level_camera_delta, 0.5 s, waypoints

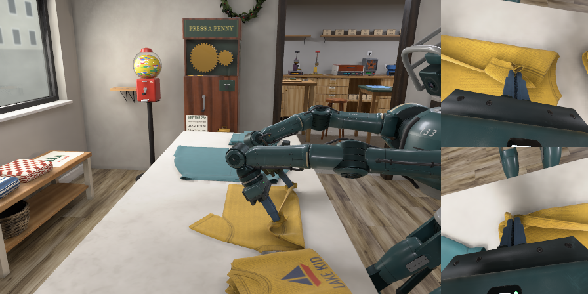R 255 458 1133, 63 77 -6, -9 0 -100, 3. L 162 455 872, 53 84 -15, -27 0 -96, 3. Base. Camera 1296, 0 27 96, 100 0 0

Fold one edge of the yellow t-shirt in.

R501499499500500501497 L501497499500499502497 B500500500
